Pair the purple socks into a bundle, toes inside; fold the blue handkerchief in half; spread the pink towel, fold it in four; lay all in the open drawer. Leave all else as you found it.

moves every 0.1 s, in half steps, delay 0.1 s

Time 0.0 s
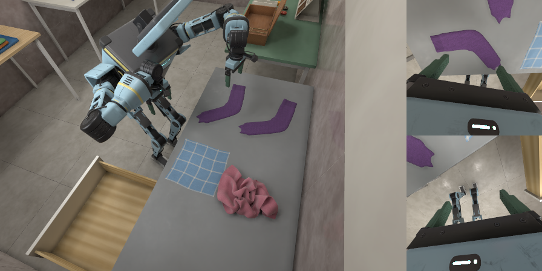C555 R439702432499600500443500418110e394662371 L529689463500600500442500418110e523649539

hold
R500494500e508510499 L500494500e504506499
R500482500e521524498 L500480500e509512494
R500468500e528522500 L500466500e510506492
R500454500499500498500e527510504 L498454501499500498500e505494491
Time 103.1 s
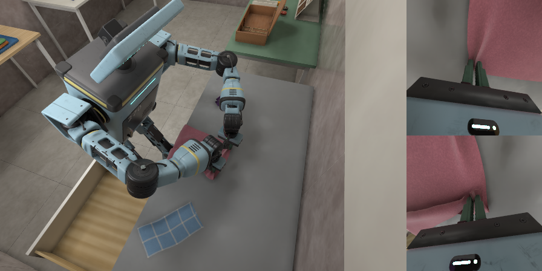C555 R501744364500600500582500443006e446661317 L523743395500600500416500554007e520672470

L503504501
hold
hold
L503504501500500500504
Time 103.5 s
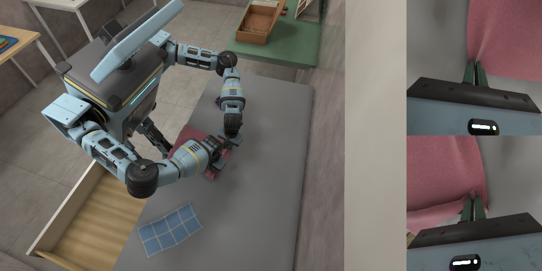C555 R501744364500600500582500443005e446661317 L523743395500600500416500554005e520672470

hold
hold
hold
hold
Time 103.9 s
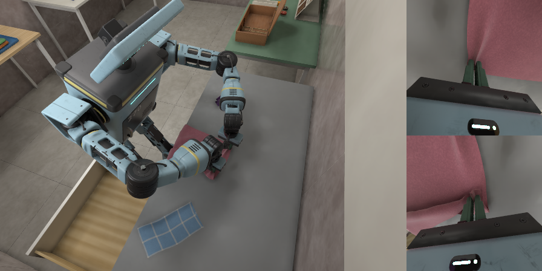C555 R501744364500600500582500443005e446661317 L523743395500600499416500554005e520672470

hold
hold
hold
hold
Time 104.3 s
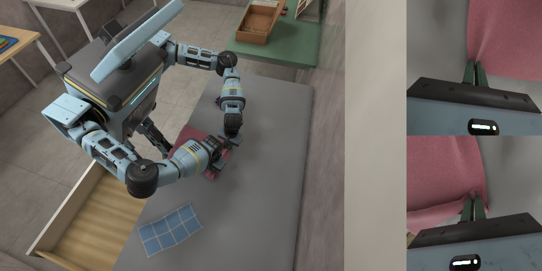C555 R501744364500600500582500443005e446661317 L523743395500600499416500554005e520672470

hold
hold
R500476500 L500476500
R500446500 L502446499
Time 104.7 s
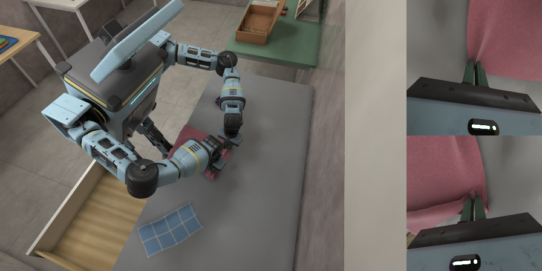C555 R501744364500600500582500443005e446661317 L523743395500600499416500554005e520672470

R501424497 L504424500
R503422496499498498500 L504422503500498500500
R509424491494486497500e495450498 L508422503497496495500
R515428485489470492500e496450502 L512428505496494488500
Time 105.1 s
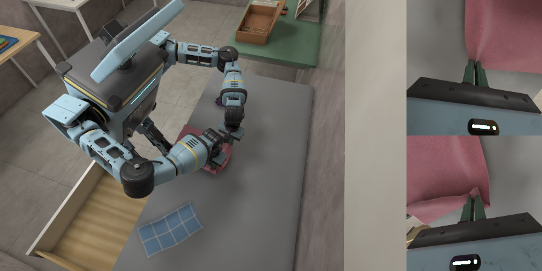C555 R501732364501600500583500444005e444654315 L523731395500600499416500554005e521665472

R517432484486462491500e494454501 L515434508494492485500
R519434481484460491500 L518434509492492484500
R522436477483458489500 L518434509492492484500e500460522
R522434477483458489500 L521434509493492483500e500458521
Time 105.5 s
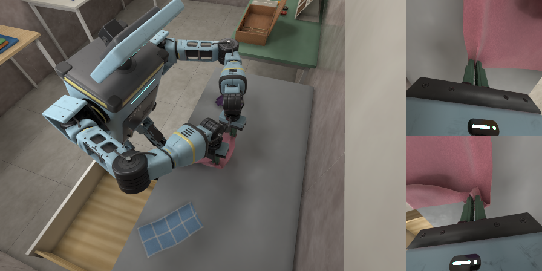C555 R505715360508599492594489467005e443644315 L526714396510599495414511549005e522658477

R523434479485458488500 L520436508493492483500e499464519
R523436479485458488500 L521436509492492484500e498470522
R522436477483458489500 L521434509492492484500e496468518
R520436478484460491500 L521434509493492483500e495464516
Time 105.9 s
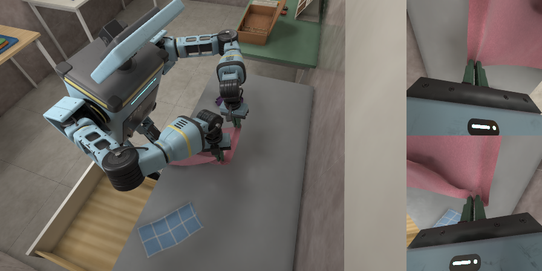C555 R510701355521597485598479500005e440636314 L531700398523597490413525543005e521650481

R523434479485460490500 L520434508493492483500
R523434479485458488500 L519436506493490483500
R521434480483458489500 L521436505493490483500
R521434480483460489500 L523434506493492483500
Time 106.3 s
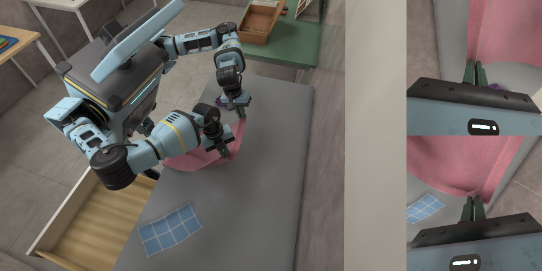C555 R515687351534592483591473532005e435630312 L535685400535593487415538536005e520643484

R523428479482468487500e480472497 L526426507492494481500
R526418477480474483500e481464503 L528418506491494480500
R529404478479482482500e484462508 L533406503492496477500
R533394476477488478500e487460514 L538394500492498472500
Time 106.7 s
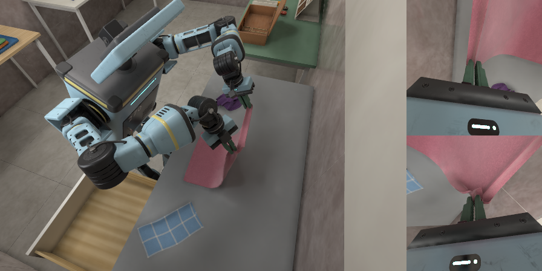C555 R520671348548586483575470559005e431624312 L539670400548586482419551529005e519636486

R534392478474490477500 L539390497493498470500
R534392478474490477500 L539392497492498472500e484456499
R534388478476490476500 L541390496492498472500
R532390479476490476500 L540390495491498471500
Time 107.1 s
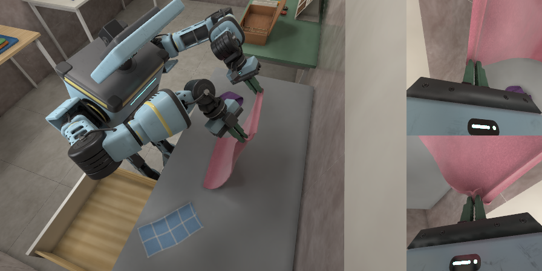C555 R528648345564574477562469572006e429616315 L547646399563574476431568525005e516627486

R530400480480492479500 L538400496492496472500
R527414483483494482500e495476516 L533414498494496476500
R515450485489498488500 L521450500497498486500
R505482488 L509482504
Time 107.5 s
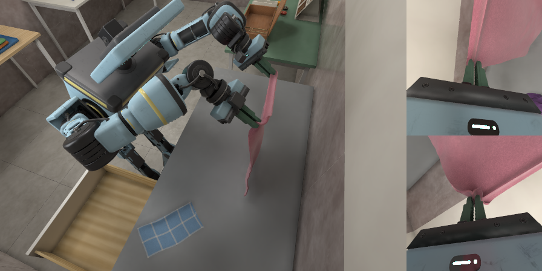C555 R534626343576559474550471581006e428611318 L554625397576559472445581520005e513621484

hold
hold
hold
hold
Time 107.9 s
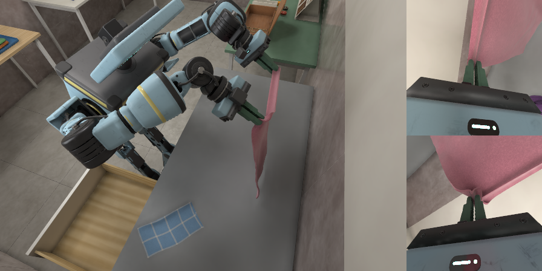C555 R535624343578557473549472583006e428611319 L554623396577557472446582520005e513620484

hold
hold
hold
hold
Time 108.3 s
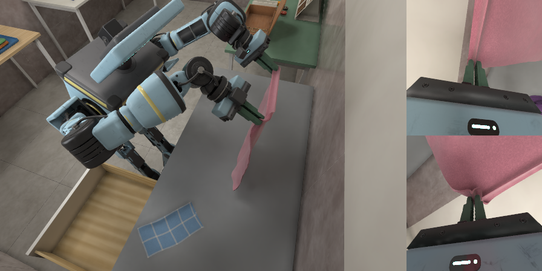C555 R535624343578557473549472583006e428611319 L554623396577557472447582520005e513620484

hold
hold
hold
hold
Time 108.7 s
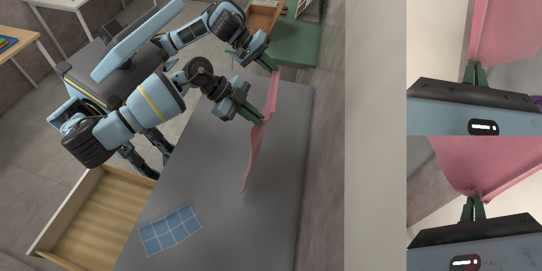C555 R535624343578557473549472583006e428611319 L554623396577557472447582520005e513620484

hold
hold
hold
hold
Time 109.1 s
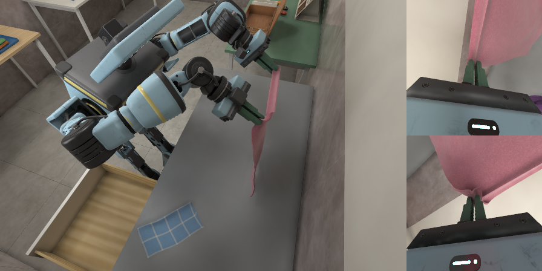C555 R535624343578557473549472583006e428611319 L554623396577557472447582520005e513620484

hold
hold
hold
hold
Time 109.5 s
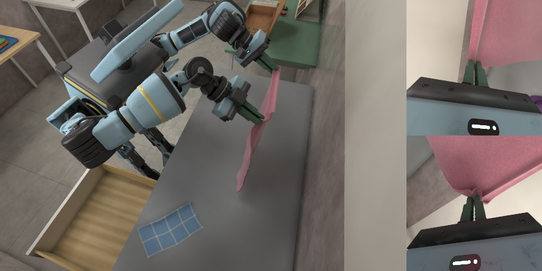C555 R535624343578557473549472583006e428611319 L554623396577557472447582520005e513620484

hold
hold
hold
hold
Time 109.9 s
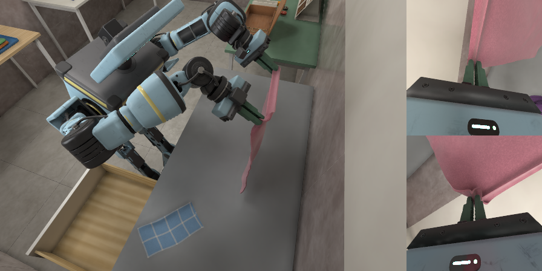C555 R535624343578557473549472583006e428611319 L554623396577557472447582520005e513620484

hold
hold
hold
hold
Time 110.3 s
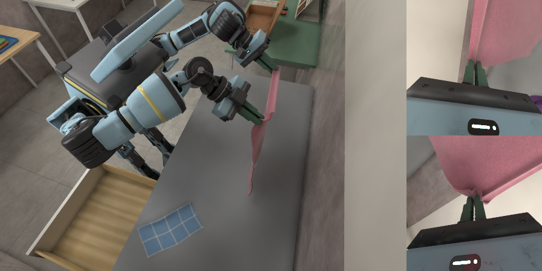C555 R535624343578557473549472583006e428611319 L554623396577557472447582520005e513620484

hold
hold
hold
hold
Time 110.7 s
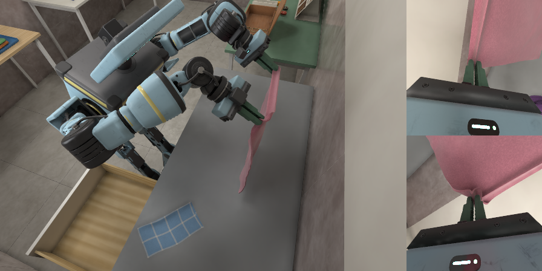C555 R535624343578557473549472583006e428611319 L554623396577557472447582520005e513620484

R483524498502504508500 L489526513504496507500
R463548506504506516500 L469548519507496514500
R441558513508506523500 L446556526509498520500e500504518
R424558520510506527500 L429556533510498527500
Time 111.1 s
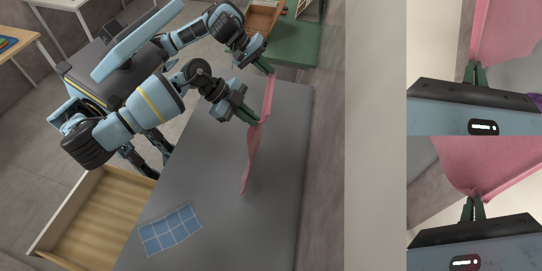C555 R532628344575561474551473582005e427611317 L551627398575561473443579521005e513621485

R408556528511504530500e473494483 L414554539511496530500
R401556532512504532500e471492484 L403556540514498531500
R400558530512504535500e478500484 L403560540515498533500
R403564531512504536500e485506485 L405564539514498535500e498500513
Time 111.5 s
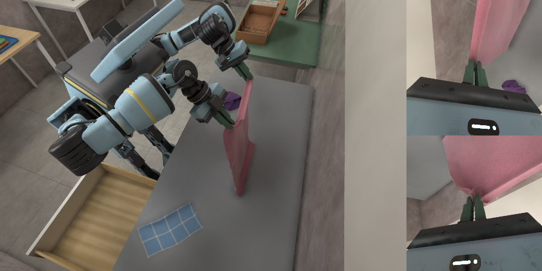C555 R513640351561576479556478580005e421611313 L533639404561576478428565525005e513621488

R405570530513504538500e490510485 L407570538515498537500e497494515
R408574531513504538500e494512485 L408572535516498539500e501504511
R409578530513504538500e499518485 L410576534514500540500e507518505
R411582529513504538500e501524486 L412578535514500540500e514528504
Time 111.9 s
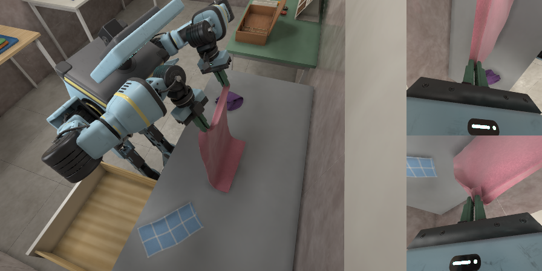C555 R496652357542589485561484578005e419612310 L515651411543589485416546529004e513622491

R413582528513502541500e506528486 L414580534516500539500e514532501
R416584529513502543500e510532485 L416584533517500541500e517538498
R419588527515502542500e515538485 L418586530515498542500e517544498
R422590528514502540500e518542486 L421588530515498542500e514550497
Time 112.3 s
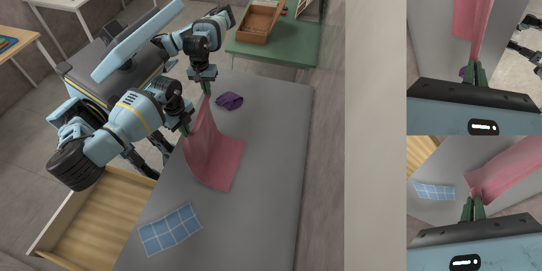C555 R475670365513599496564495577005e420618307 L494670418514599495407514533004e516628491

R424592527513502541500e519548485 L423590529515500542500e519556497
R424590527513502543500e523554488 L425588529515500542500e519570497
R425590526514502540500e524560490 L427588529514500540500e517582498
R429592524513502538500e522564491 L429590528513500538500e512582496
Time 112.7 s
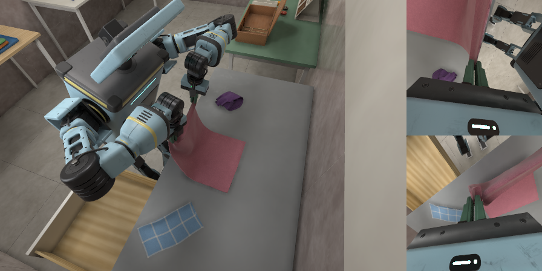C555 R459689371484599506564505577005e424628304 L478688424484599506407484532004e519640491

R432592522510502531500e521562493 L432592525511500530500e508574494
R435594523507500526500e520562496 L435594523509500525500e503572494
R439592521507500521500e517562498 L438592524507502521500e500570496
R441594520506502520500e516566501 L441592525508500519500e497570495
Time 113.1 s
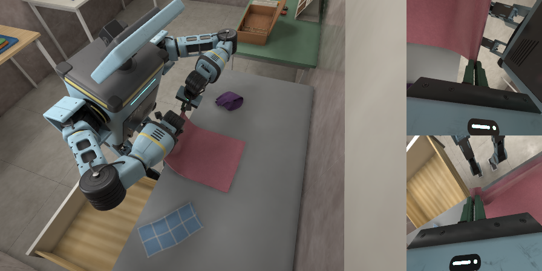C555 R445708376463592514562513577005e428641302 L464708429463592513413461530004e521656490

R445594520505502518500e515568503 L444592523508500519500e495572496
R450588517505500518500e514568506 L451586519507500517500
R461578512503500514500e509560504 L461576516505500513500
R471570509502500508500e508550507 L471568513503500510500
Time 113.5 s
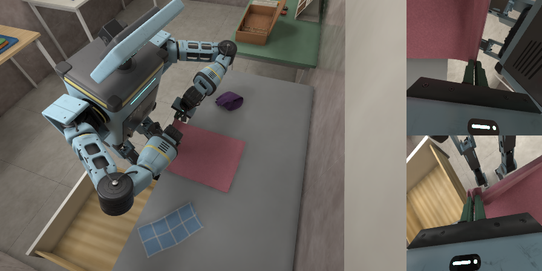C555 R434727380451585519560517578005e431655303 L453727433451586517419448527004e520671489

R477564508501502506500e506546508 L476564510502502508500
R480556506499502507517e506540508 L481556508503502505517
R486534503e504524507 L489534506502500504500
R493512499499500503533e502508504 L494512506501500502532
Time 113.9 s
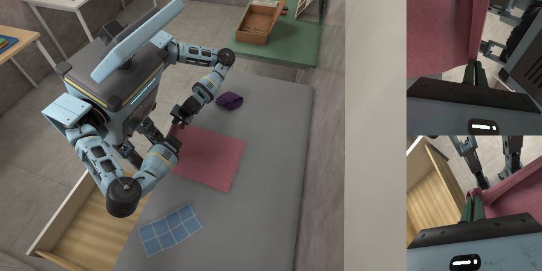C555 R429740382447583520560519578005e432665304 L449739434447583519422444527004e518680488

R496500500 L496500502
R496494497500500500500 L499494503
R501472488497500495500 L509472509498500496500
R506452477495502491500 L519452515497500490500
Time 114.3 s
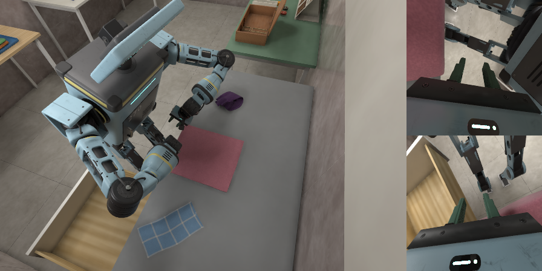C555 R428742382446582520559520578040e432666304 L447741435446582519422443527039e518681489

R515442469494504489500 L533444514495500487500
R527446465493508488500 L544446506495500487500
R552462466490520485500e472456481 L561462491493500483500
R574478470489532483497e485462492 L576480476493500479497
